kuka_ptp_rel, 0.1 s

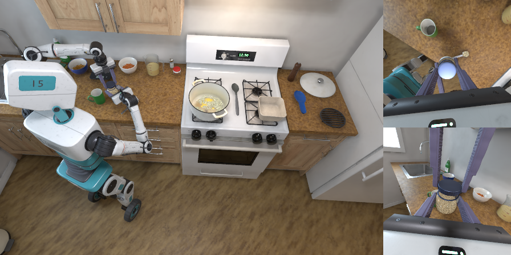R joints 33 14 -19 126 -115 79 -13, 439 38 1128, 31 89 -34, 94 -33 0, 65. L joints 141 8 -120 79 -37 86 119, 436 29 1187, 0 0 -100, 91 -42 0, 58. Torso joints 391. Base. Camera -267 -852 2216, 51 22 -83, 43 -90 2

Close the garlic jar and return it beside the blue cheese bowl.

R: GRIP(55.2)
L: PTP_REL {A1 -0.07, A2 0.18, A3 -0.10, A4 0.59, A5 -0.15, A6 -0.45, A7 0.17}
L: GRIP(48.0)
